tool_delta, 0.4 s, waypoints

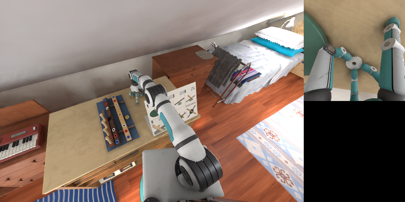R -144 827 719, 0 100 0, -98 0 22, 35, tips 0 -25 133, 106 -34 136, 15 21 132, -15 20 132, -106 -34 136. Base. Camera 828, 0 79 61, 100 0 0

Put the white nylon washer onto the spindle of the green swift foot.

R500500492500500500485t500504498i496501503m499498499r502498499l504501503 B500500500
